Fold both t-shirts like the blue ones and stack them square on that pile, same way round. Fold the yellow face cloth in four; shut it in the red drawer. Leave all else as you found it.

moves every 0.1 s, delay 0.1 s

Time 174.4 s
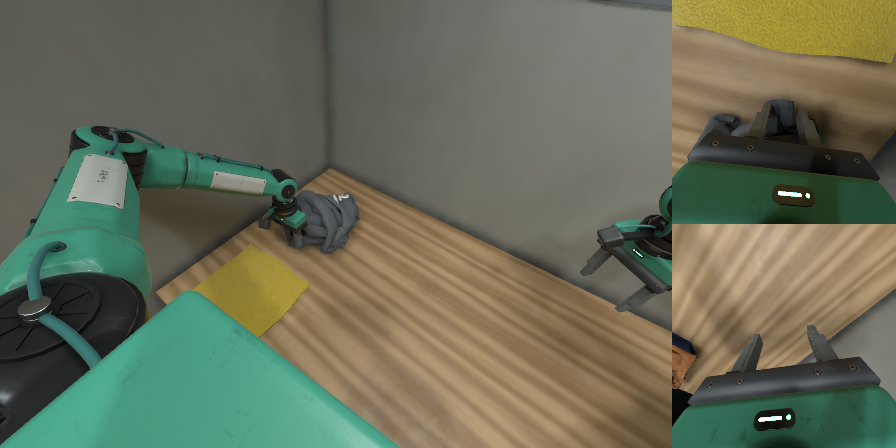C546 R624620324500600500477500597067e648570234 L466677404507600495422509562039e404571356 E534546

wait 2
L500499498
L500500498501500500503
L500501499
L500501499
L501501499500500501497
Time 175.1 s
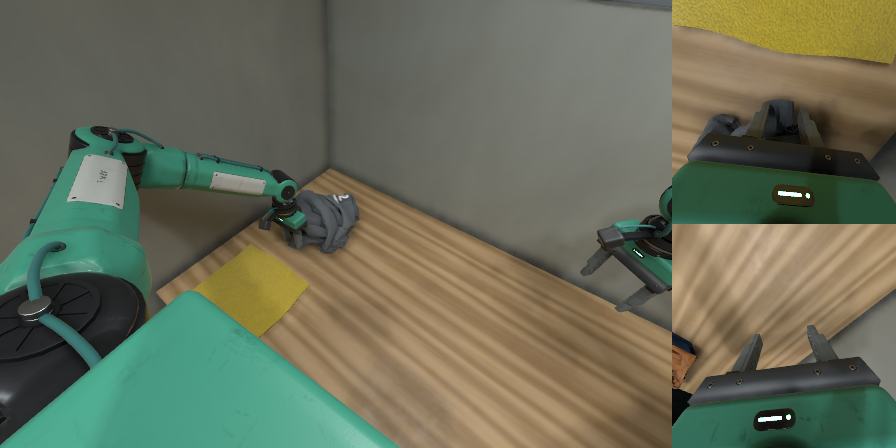C546 R624620324500600500477500597067e648570234 L466678404507600495422508562042e404571356 E534546

hold
L501500498500500500497
L501500497500500499500
L502500497500500499494
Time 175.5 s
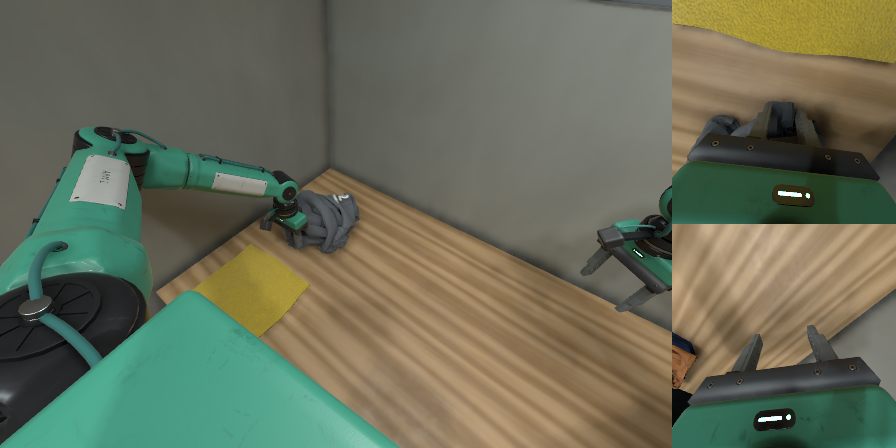C546 R624620324500600500477500597067e648570234 L466679404506600495422508562036e404572356 E534546

L502499497499500499500
L503499497499500499495
L503500497499500499500
L503500496499500498494
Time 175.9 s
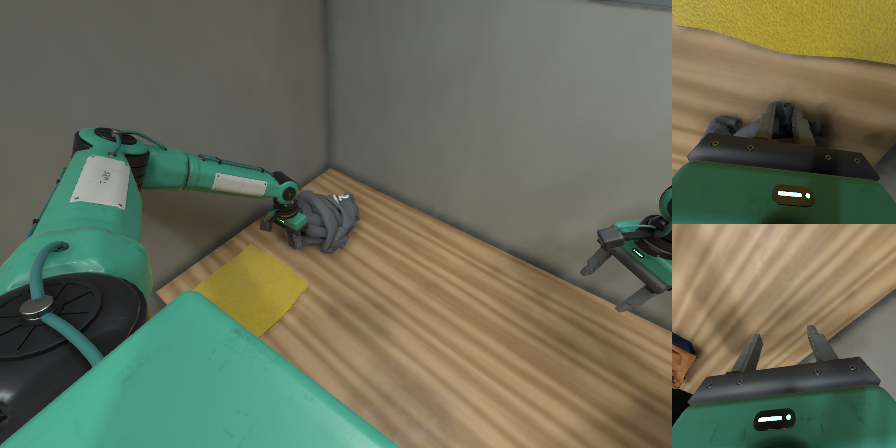C546 R624620324500600500477500597067e648570234 L467679403508600494422510562025e404572356 E534546

L503501496499500498500
L503500496498500498494
L504501496497500497500
L503501497497500497495
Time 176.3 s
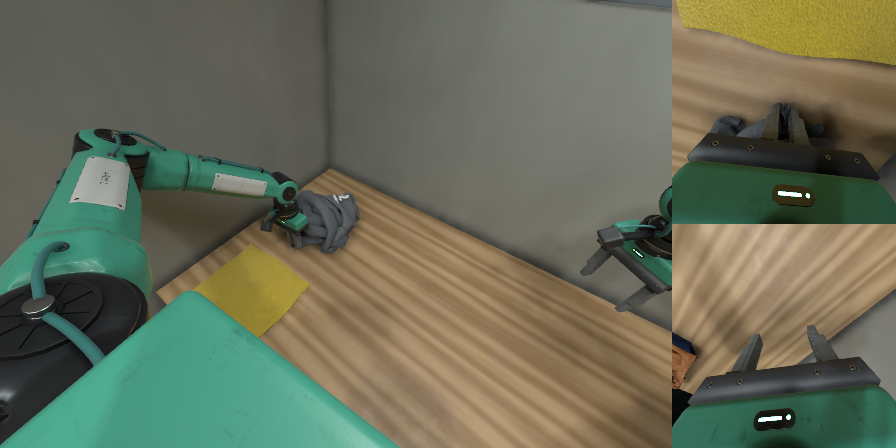C546 R624620324500600500477500597067e648570235 L469679402511599491422514561015e404573356 E534546

L503500496497500496500
L503500496498500496495
L502501497499500498495
L502500498
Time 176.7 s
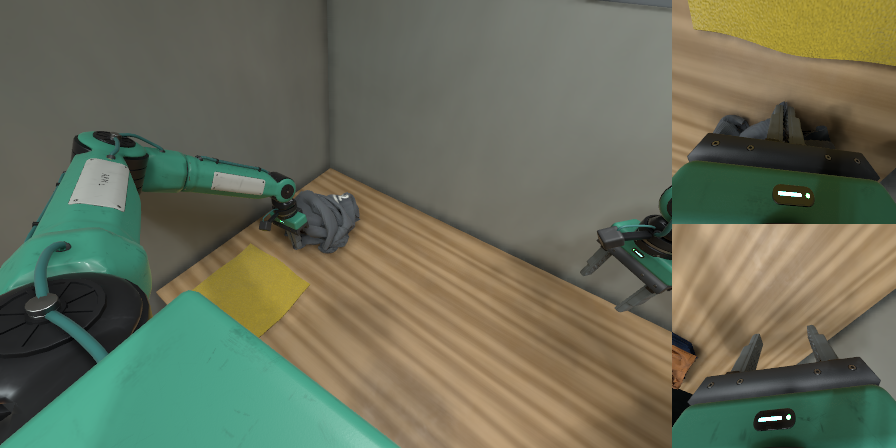C546 R624620324500600500477500597067e648570235 L469679401516598488423520561005e403573355 E534546

hold
hold
L501500499500500500490
hold
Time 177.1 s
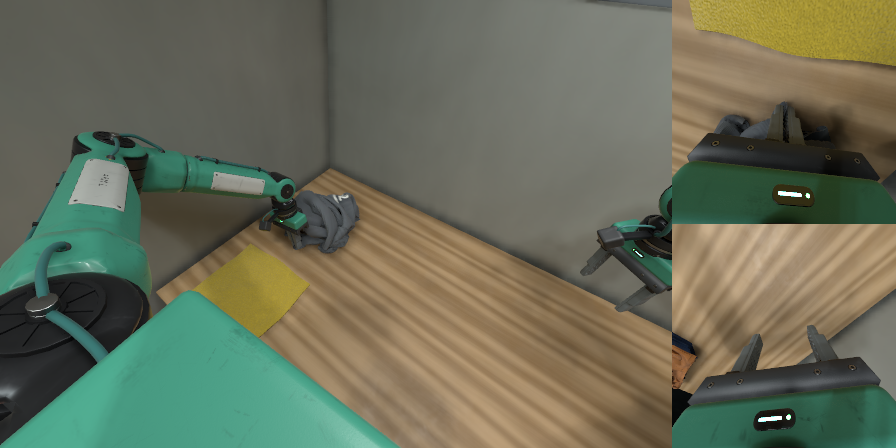C546 R624620324500600500477500597067e648570235 L469679401515598488423520560004e403573356 E534546

hold
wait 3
R500499498 L501497499
R500499497 L502493499
R499499494500499500500 L503486500
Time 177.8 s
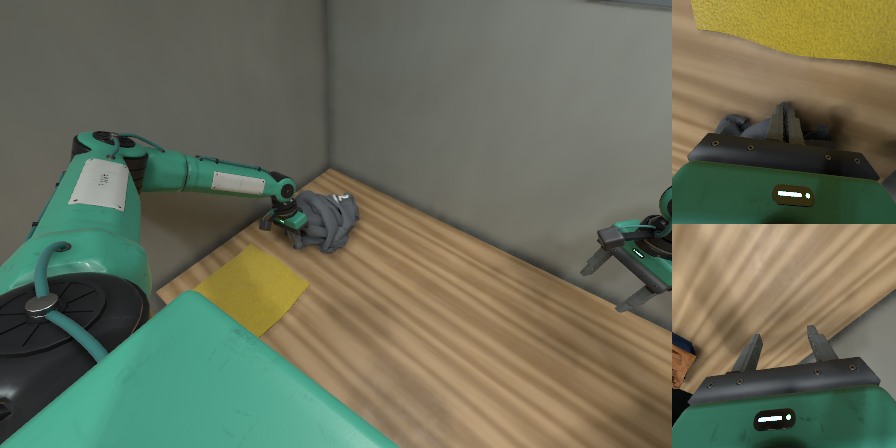C546 R624620324500600500477500597067e648570234 L470678401516598488423520560004e403573355 E534546

R498499492 L504478500501500501500
R498499490500499500500 L505471500
R499499488500498500500 L506466500501501501500
R499500486500498500500 L509460500501501502500
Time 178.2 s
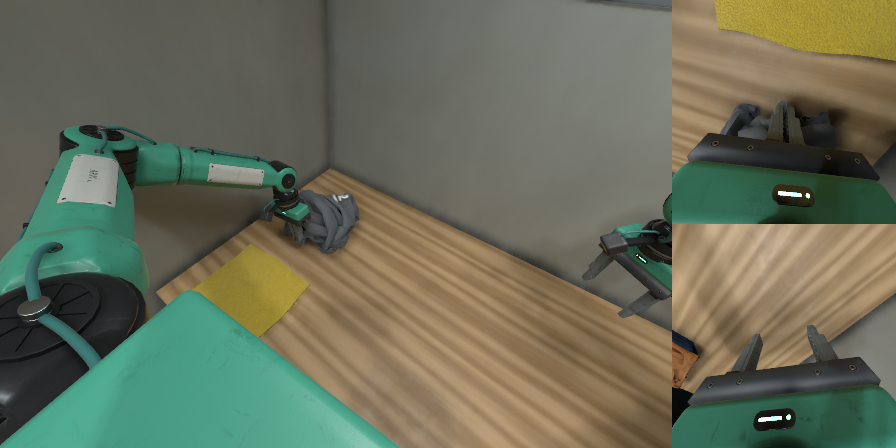C546 R624620320501600500475500597067e649570231 L472666402514598489423518561004e401569354 E534546

R498500485500498501500 L512456499502500502500e502485503
R499499484500498501500 L513457498502500502500
R500499483 L515457498
R500499483500501500500 L517459497500500499500
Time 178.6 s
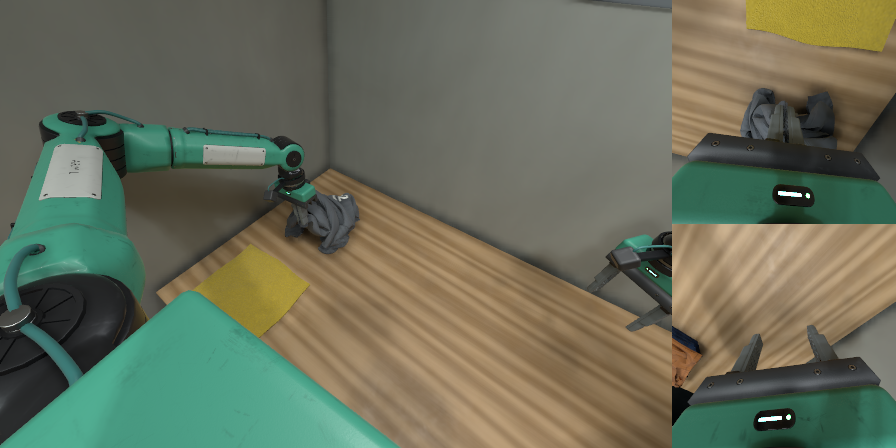C546 R623620314500600500472500596067e651570226 L478648402512599491422515561004e400563355 E534546

R500499483500504500497 L519460496500500497500
R500498482500505500500 L522461494501500497500
R501498481500505500500 L525462492501499497500e508490506
R502499480500505500500 L528461491501499497500e511488506
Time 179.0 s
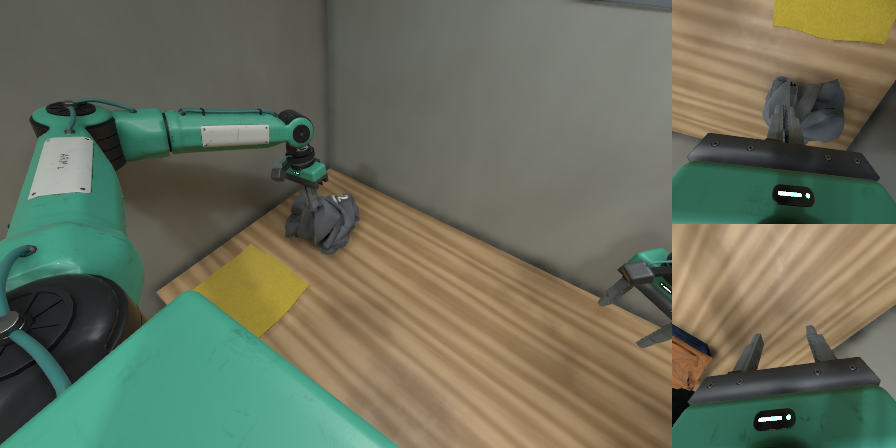C546 R623620306500600500479500598064e653570218 L488631400516598492423518561004e401559355 E534546

R503499480500504500497 L529463490500500497500e513489507
R503498480500505500500 L532463488500500496500
R503498481500505500500 L532464487501499496500
R503499481500504500500 L532465486501500497500
